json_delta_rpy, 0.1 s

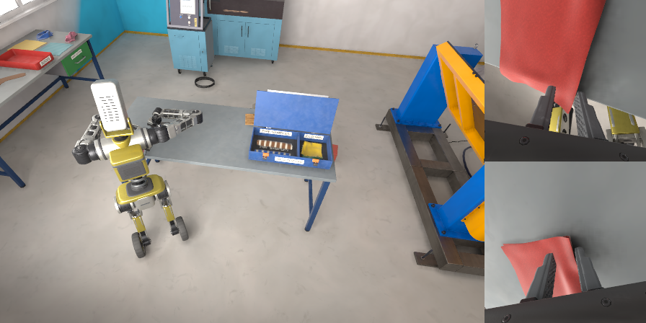R 401 -198 23, 19 28 -94, -54 -77 -34, 28. L 216 -71 24, 19 28 -94, -54 -77 -34, 28. Base. Camera -1279 -120 1386, 61 -30 -73, -42 -91 2

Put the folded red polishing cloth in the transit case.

{"right": {"position": {"x": -1.8, "y": -2.6, "z": 8.5}, "rotation": {"roll": -0.3, "pitch": 0.2, "yaw": 0.0}}, "left": {"position": {"x": -1.3, "y": -2.5, "z": 7.9}, "rotation": {"roll": -0.4, "pitch": 0.2, "yaw": 0.0}}}
